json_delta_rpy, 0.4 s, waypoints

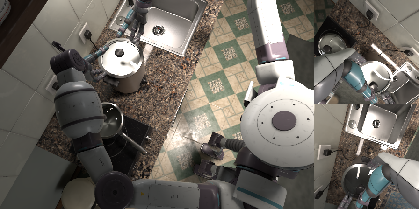R 765 -226 1225, 23 83 -51, -13 -49 -86, 119, tips 21 -14 152, 30 130 154, 6 126 155. L 807 -73 1222, -22 -84 -50, -13 -49 86, 119, tips 21 14 152, 30 -130 153, 6 -127 154. Camera 402 259 2133, 11 -26 -96, -92 -40 0

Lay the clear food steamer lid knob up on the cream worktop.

{"right": {"position": {"x": 0.8, "y": 0.6, "z": 1.5}, "rotation": {"roll": 0.4, "pitch": 0.0, "yaw": -0.1}, "thumb": {"thumb_x": -0.1, "thumb_y": 0.4, "thumb_z": 0.1}, "index": {"index_x": 0.0, "index_y": 0.0, "index_z": 0.2}, "middle": {"middle_x": -1.4, "middle_y": 12.0, "middle_z": -1.4}}, "left": {"position": {"x": 3.9, "y": 11.1, "z": -0.2}, "rotation": {"roll": -0.3, "pitch": 0.1, "yaw": 0.0}, "thumb": {"thumb_x": 0.0, "thumb_y": -0.3, "thumb_z": 0.1}, "index": {"index_x": 0.2, "index_y": -0.5, "index_z": -0.3}, "middle": {"middle_x": 0.4, "middle_y": -6.5, "middle_z": 0.0}}}
